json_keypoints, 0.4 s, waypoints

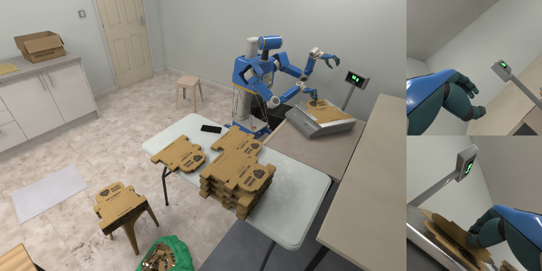R 608 53 868, 75 -36 -56, 50 -24 83, 0, tips 15 37 125, 22 48 125, 3 49 126. L 572 309 1093, 72 -1 -69, -69 1 -72, 32, tips 15 -23 124, 21 -70 125, 4 -70 125. Base. Camera 1251 -1802 1832, -59 51 -63, 65 76 0
{"right": {"points": [518.0, 96.4, 934.9, 602.9, 55.8, 859.8, 613.0, 51.0, 876.4], "thumb": [14.9, 37.4, 125.3], "index": [21.6, 48.3, 125.0], "middle": [3.4, 48.9, 126.1]}, "left": {"points": [484.8, 310.1, 1176.0, 553.6, 309.3, 1074.3, 589.5, 309.0, 1111.8], "thumb": [15.1, -23.4, 124.4], "index": [21.1, -70.4, 125.0], "middle": [3.7, -70.3, 125.5]}, "base": [0.0, 0.0, 0.000]}

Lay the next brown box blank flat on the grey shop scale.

{"right": {"points": [517.6, 96.3, 922.1, 602.2, 55.7, 846.7, 612.3, 51.0, 863.3], "thumb": [16.0, 51.5, 120.6], "index": [20.4, 40.9, 122.2], "middle": [4.1, 44.0, 123.5]}, "left": {"points": [485.5, 310.2, 1175.3, 554.2, 309.3, 1073.4, 590.4, 309.1, 1111.3], "thumb": [15.0, -22.8, 124.1], "index": [21.0, -70.4, 125.7], "middle": [3.7, -70.6, 125.1]}, "base": [0.1, -0.1, 0.000]}
